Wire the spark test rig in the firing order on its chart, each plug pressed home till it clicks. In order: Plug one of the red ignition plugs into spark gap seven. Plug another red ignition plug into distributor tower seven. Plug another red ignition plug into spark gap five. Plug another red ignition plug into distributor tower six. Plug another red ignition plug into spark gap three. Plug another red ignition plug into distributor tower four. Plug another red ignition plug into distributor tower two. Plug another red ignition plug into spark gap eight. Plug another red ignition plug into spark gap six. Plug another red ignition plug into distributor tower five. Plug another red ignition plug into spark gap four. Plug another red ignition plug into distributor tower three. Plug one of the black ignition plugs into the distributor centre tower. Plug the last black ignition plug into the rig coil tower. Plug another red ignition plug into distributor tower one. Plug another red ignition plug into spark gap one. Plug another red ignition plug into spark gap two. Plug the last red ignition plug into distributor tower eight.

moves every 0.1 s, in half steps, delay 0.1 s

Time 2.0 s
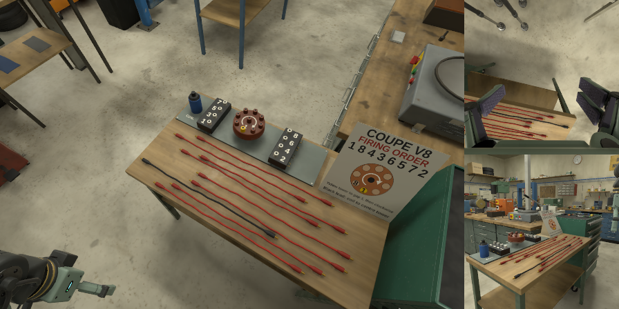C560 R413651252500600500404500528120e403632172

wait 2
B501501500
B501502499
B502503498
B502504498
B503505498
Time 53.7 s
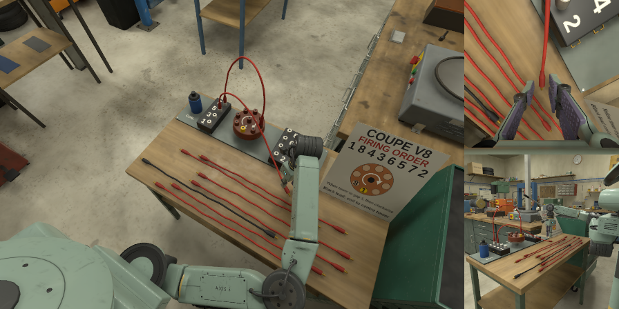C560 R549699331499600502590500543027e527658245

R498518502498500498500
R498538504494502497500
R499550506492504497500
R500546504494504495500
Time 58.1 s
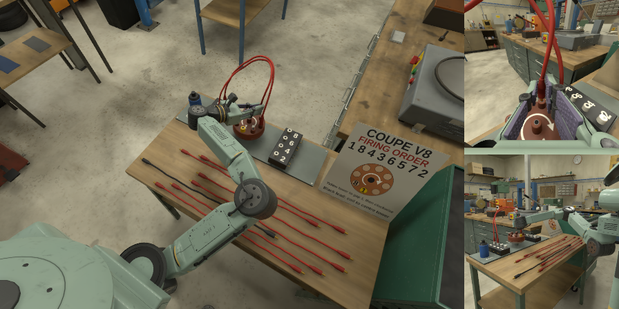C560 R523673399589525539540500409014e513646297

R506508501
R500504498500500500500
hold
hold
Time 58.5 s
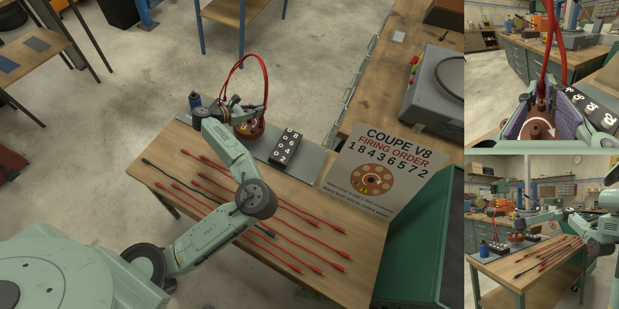C560 R525675400589524539540500408014e513648297

hold
R502504502500500498500
R502510502
R502514502500500498500
R500514500
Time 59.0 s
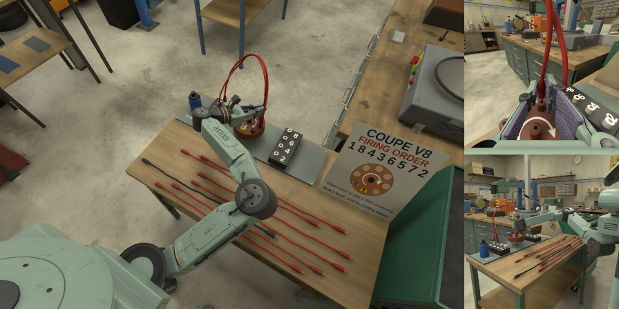C560 R526676400589523539540500408014e513648297

R500514500
R500516500
R502520502500500500500
R502524502
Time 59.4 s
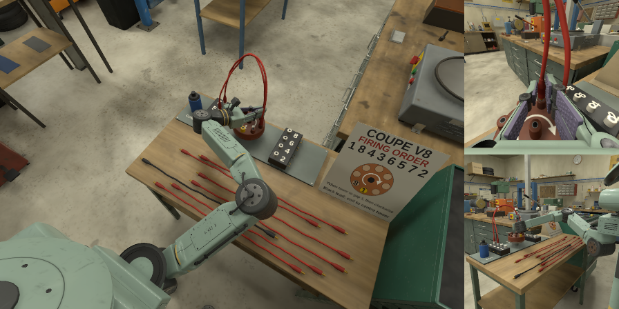C560 R526678400589522539540500408014e514650298

R502524502
R502526502
R502520502
R502506502
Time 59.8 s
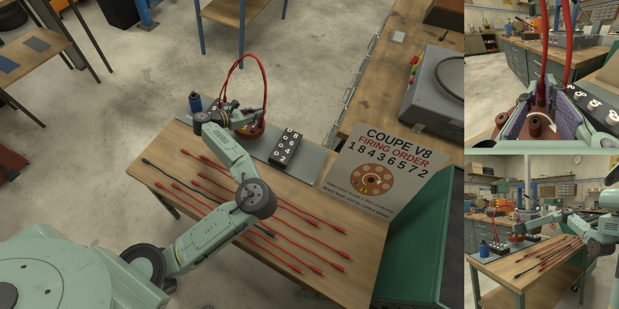C560 R525681400590521539540500408014e514651299

R502500502
R502496502
hold
hold
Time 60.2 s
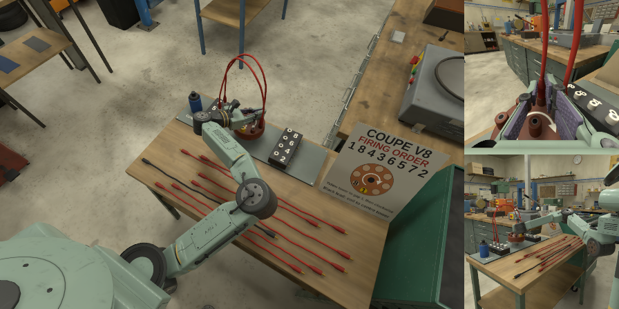C560 R526680400589523539540499408014e514651298

hold
hold
hold
hold
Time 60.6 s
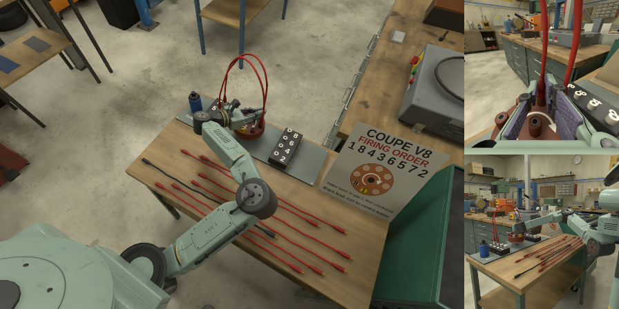C560 R526680400589523539540499408014e514650298

R502496500502500500510
R502496502502500500507
hold
R500500500
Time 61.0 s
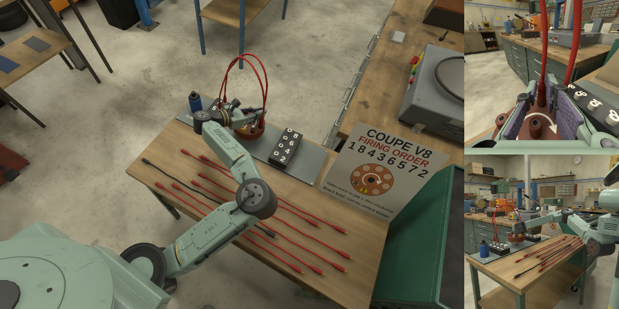C560 R526680400589523539540500408020e514650298

hold
R489498493
R471494487
R448490476498498504500
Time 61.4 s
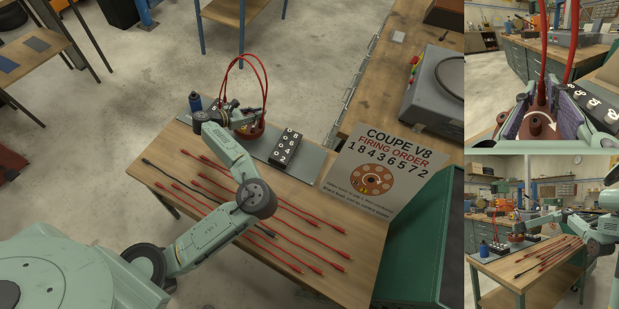C560 R524680399589523539540500408021e514650298

R429488466495494508500
R412486456493490513500e495476489
R397484451490488519506
R393484448485488527500
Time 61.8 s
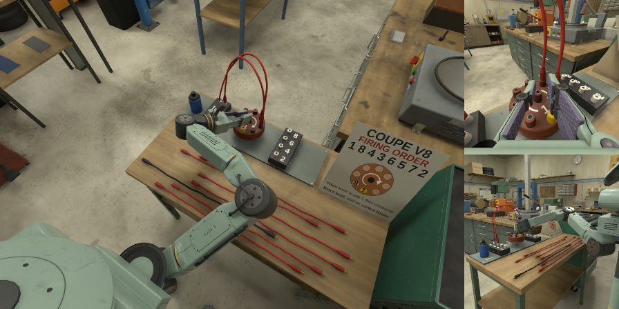C560 R507677392585531543545500411021e513647297

R393488450478490536500
R406490460473496545500
R425494472468500551500e487506525
R446498482466504553500e484490516
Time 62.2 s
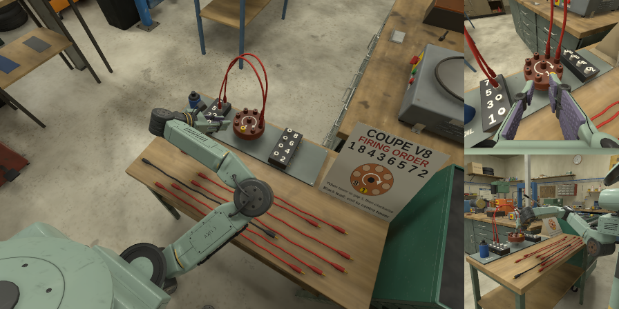C560 R486674383570559541550501414027e512646298

R457500489468506553500e484494516
R463500492468510555500e487494513
R466504494470510555500e490500515
R466504494472514553500e494512519
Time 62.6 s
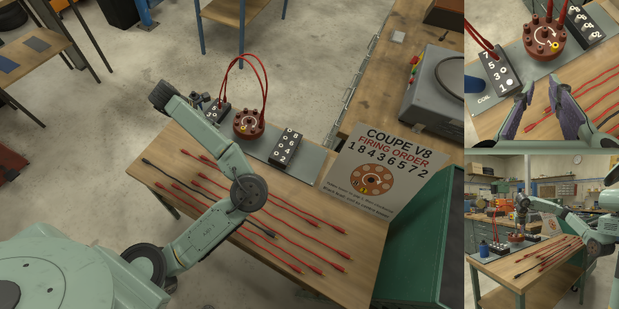C560 R477674381542588521545500411027e509645301

R464510494474518554500e494512515
R463516492478526552500e499510508
R461516490483534548500e508520505
R457520489490540539500
